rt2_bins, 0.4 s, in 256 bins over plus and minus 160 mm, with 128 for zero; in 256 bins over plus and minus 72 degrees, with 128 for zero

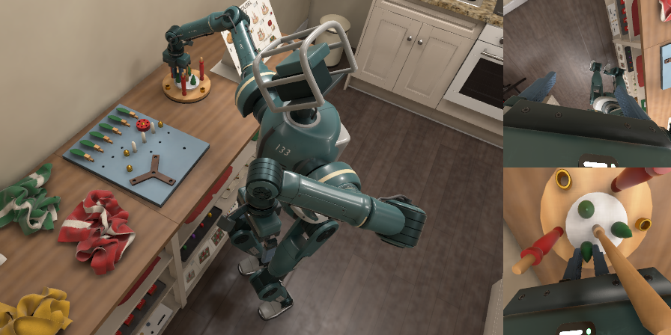R 186 -721 76, 0 0 -100, -65 76 0, 20. L 333 303 449, 0 0 -100, 0 -100 0, 110. Base. Camera 581 668 1232, -32 -54 -78, -90 43 8

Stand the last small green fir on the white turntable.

0 129 129 126 128 128 132 255 128 128 128 128 128 128 0 128 128 128
